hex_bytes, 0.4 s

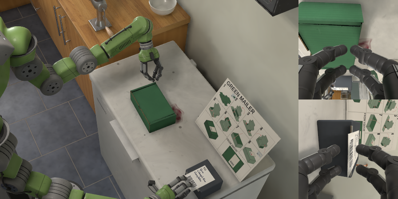R 185 1546 769, 78 25 58, 20 -97 16, 23, tips 18 -20 146, 18 20 146, -18 20 146, -18 -20 146. L 54 1482 1293, 22 87 -45, 90 0 44, 3, tips 19 10 146, 18 -9 147, -18 -10 147, -18 10 147. Base. Camera 1623, 2 79 62, 100 -2 0

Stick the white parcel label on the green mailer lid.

8078328B0800800800D06800800800800800800800800800800800800800800800800800800F7E800800800800800800800800800800800800800800800
